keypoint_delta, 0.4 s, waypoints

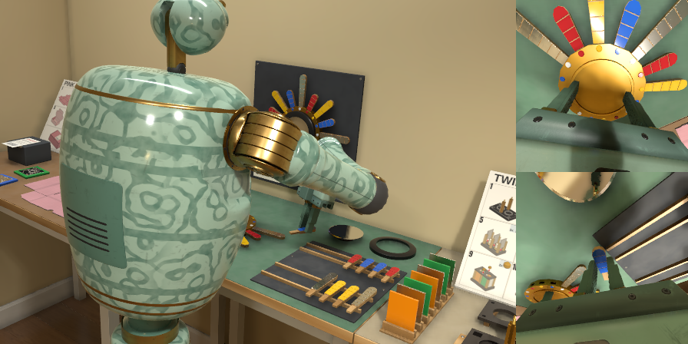R 161 615 1406, -23 97 -12, 48 1 -88, 19. L -51 639 1510, 0 100 1, -100 0 -4, 81. Base. Camera 667, 1 31 95, 100 -5 0

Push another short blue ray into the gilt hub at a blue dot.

R453500551509500504479500532 L501500499491498500505501499 B500500500
